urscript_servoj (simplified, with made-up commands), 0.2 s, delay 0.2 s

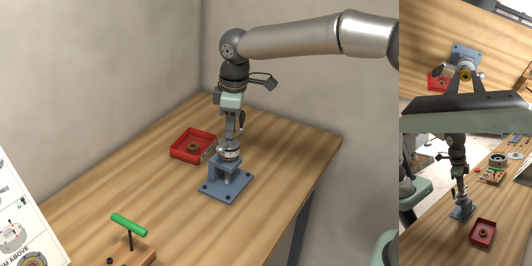R joints -22 19 -24 93 8 70 154, 539 25 181, 0 0 -100, -39 92 0, 29. Torso joints 453. Camera 146 790 747, 44 -70 -56, -84 -55 2
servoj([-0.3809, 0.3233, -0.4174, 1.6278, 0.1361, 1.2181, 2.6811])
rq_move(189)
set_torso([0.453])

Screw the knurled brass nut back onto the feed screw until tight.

servoj([-0.3717, 0.3187, -0.4049, 1.6305, 0.1301, 1.2181, 2.6146])
rq_move(165)
